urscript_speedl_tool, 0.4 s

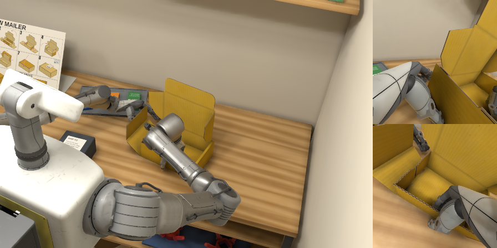R -6 1289 1210, -24 93 -27, 46 36 81, 14, tips 16 33 134, 24 64 135, 6 64 134, -11 68 131. L -83 1265 1404, 63 62 -47, -63 6 -77, 103, tips 9 6 133, 25 -113 135, 7 -113 135, -11 -113 131. Base. Camera 2111, 4 67 74, 100 -6 0

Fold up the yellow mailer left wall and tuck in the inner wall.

speedl(in_tool([0.000, 0.000, 0.000, 0.00, 0.00, 0.00]), a=5) # right
rq_move(149) # right
set_thumb([0.000, 0.000, 0.000]) # right
set_index([0.003, 0.009, -0.002]) # right
set_middle([0.001, 0.007, -0.001]) # right
set_ring([0.000, 0.003, -0.001]) # right
speedl(in_tool([0.048, 0.014, 0.037, -0.25, 0.20, -0.36]), a=5) # left
rq_move(4) # left
set_thumb([0.000, 0.000, 0.000]) # left
set_index([0.000, 0.000, 0.000]) # left
set_middle([0.000, 0.000, 0.000]) # left
set_ring([0.000, 0.000, 0.000]) # left
set_base([0.000, 0.000, 0.000])
